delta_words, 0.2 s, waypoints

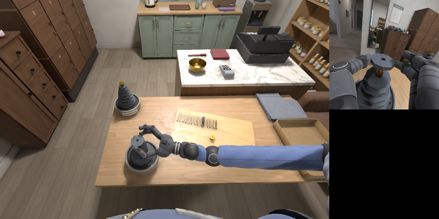R -129 682 367, -96 9 27, 25 -18 95, 70, tips 0 -45 176, 15 58 178, -15 37 176. Base. Head 0 50. Camera 1727, 0 77 64, 100 0 0

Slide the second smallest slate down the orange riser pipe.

R down 8 close 15t500512498i500500500m500487497 B500500500
